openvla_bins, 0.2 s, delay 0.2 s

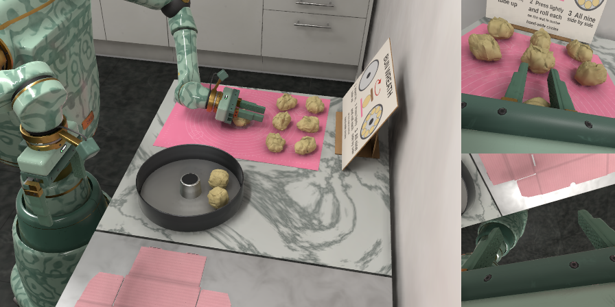R -287 70 941, 1 77 64, -26 62 -74, 110. L 85 -115 1585, 96 26 1, -16 63 -76, 30. Base. Camera 964, 0 -77 -64

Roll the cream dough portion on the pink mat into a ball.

128 128 128 128 128 128 255 96 129 121 128 128 128 70 128 128 128
